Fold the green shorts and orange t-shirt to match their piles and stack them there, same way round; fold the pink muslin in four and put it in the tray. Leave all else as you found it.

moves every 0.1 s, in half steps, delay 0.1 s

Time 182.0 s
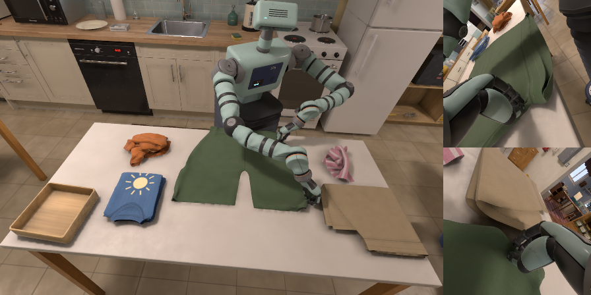C544 R593695377500600500573500432000t516536601i520549604m503549603e518652439 L583695463500600500595500532000t513461600i515452603m503451603e665649512

Rt501523488 Lt504480489
Rt502523487i499480491m500490496 Lm501509496
Ri500480491 Lt503478488i499518491m501509496
Rt502524487 Li498518491
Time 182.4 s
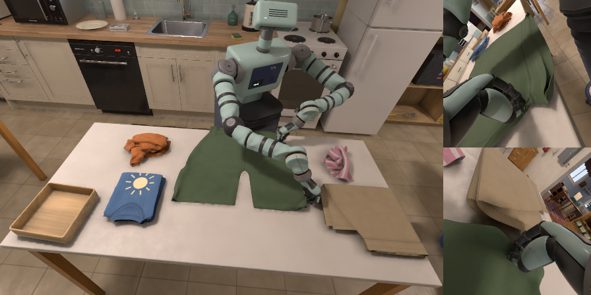C544 R593695377500600500573500432000t515536602i518549604m503548604e518652439 L583695463500600500595500532000t514461601i518455603m503453604e664649512

Rm501490496 Li498518491m501509496
Lt503477487m501510496
Rt503525486i500479490
Li498517491
R496494504 L498496502t503478487m500511494
R496490504m501490495 L498492502i498518491
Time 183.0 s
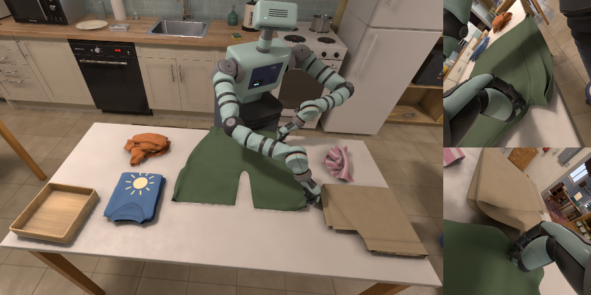C544 R592695377500600500573500432000t514535602i516548605m503547604e517652439 L583695463500600500595500532000t514459601i518455604m505452605e664649512

R494482504i500479490 L496488502m499512494
R494474504t503526486 L496484502
R492470503 L494478504i498519490
R492468505 L494476504t505479487
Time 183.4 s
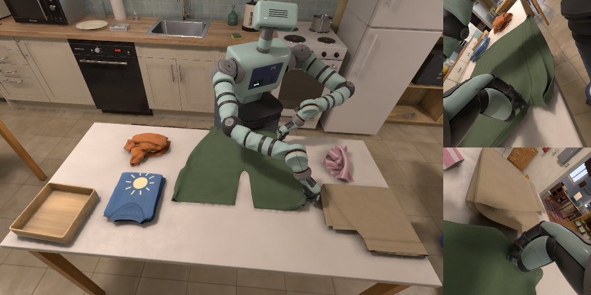C544 R591691377500600500573500432000t515535602i517548605m505547604e515651438 L582693463500600500595500532000t511458600i517457604m502454605e664647511

R492468505i499478489m499489495 L496478504
R492472503t502527485 L496480504m503511494
R494478504 L496484502
R496484504 L498488502
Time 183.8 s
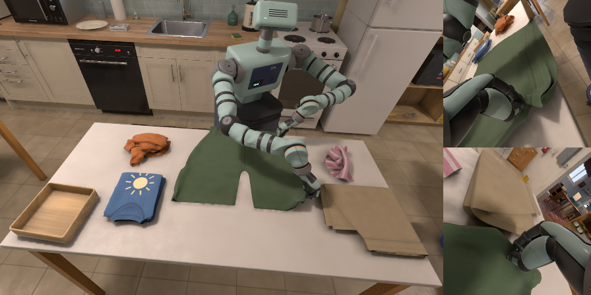C544 R590686378500600500573500432000t515535603i517548605m502547605e513649437 L581688463500600500595500532000t512457600i518460603m503453605e664645510

R498488502m502489494 Lm501512494
R500494502 Li498514492
hold
hold
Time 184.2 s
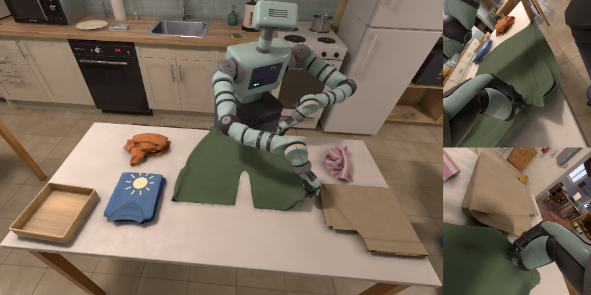C544 R589684377500600500573500432000t515535603i517548605m504547605e513649437 L581688463500600500595500532000t512457600i518460603m504453605e664644510

hold
hold
R500494504
hold
R500496504
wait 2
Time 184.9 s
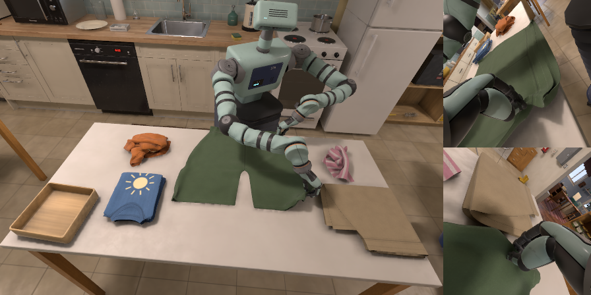C544 R589684378500600500573500432000t515535603i517548605m504547605e513649437 L581688463500600500595500532000t512457600i518460603m504453605e664644510

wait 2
R494488504498496496500 L496492504500502496500
R488478505497492492500 L492486503503502492500
R479470506493490487500 L488482501503504488500
R474462504491488485500 L484478501503506486500
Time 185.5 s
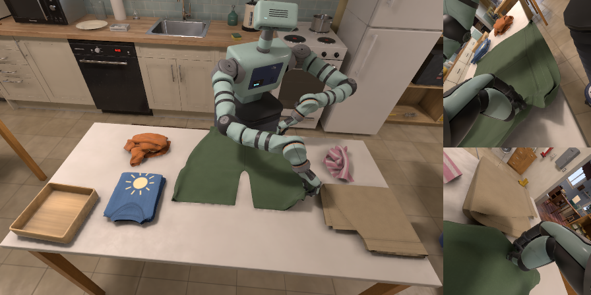C544 R588681378504600498576496435000t515535603i517548605m504547605e508649437 L580686464504600501595496531000t512457600i518461603m504453605e662641507

R469456506491484483500 L482472503503506484500
R467452507489480481500i499477489 L482470503504506480500
R465452507488480479500 L482470503504506480500
R465450505490482479500 L482470503506506480500t505479487
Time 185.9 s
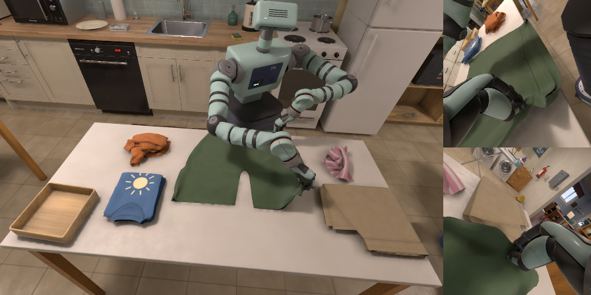C544 R581672379518598491582480446000t515535603i517548605m505547605e496650438 L577681463517598503595483526000t512457600i518461603m504453605e655631500

R467450505490482479500 L480470502506506480500
R467450505489480481500t502528484 L480470502504506480500
R465450505487480481500 L482472505504508480500
R467452505488482479500 L484472505503508482500
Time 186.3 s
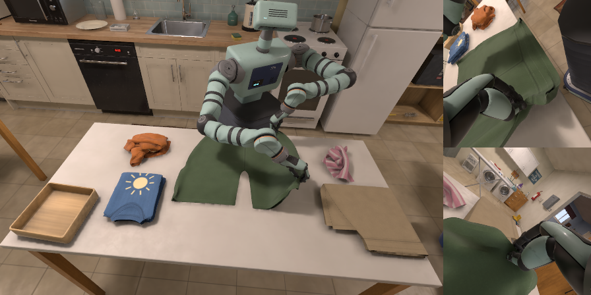C544 R574662379534593487584464460000t515535603i517548605m505547605e487651440 L573675463532595506592467520000t511457600i518461603m504453605e646621494

R469456506489482481500 L484474503503506484500
R473460506491484483500 L486476503503506484500
R482468505493488487500 L490480503503504488500
R488476505497492492500 L492484503503502492500
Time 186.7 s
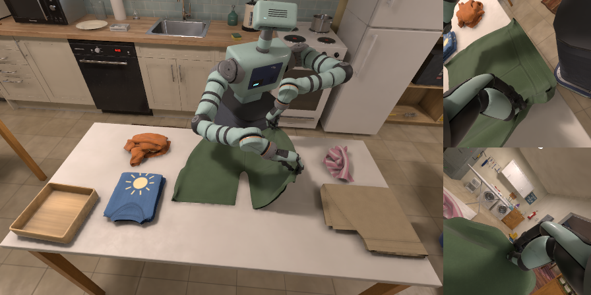C544 R568653379548586485582450473000t516535603i517549606m505547605e483653442 L570670464544590507588456515000t511457600i518461603m504453605e638614491

R494486504498496496500 L498492502500502496500
L500496502
hold
R502496504
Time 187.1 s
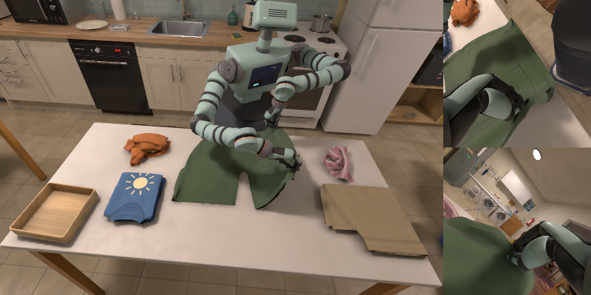C544 R567651379551585485581447476000t516535603i517549606m505547605e483653442 L569669463546588507587453513000t511457600i518461603m504453605e636613491

hold
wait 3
B499499500
B496493497
L500496504 B490482492
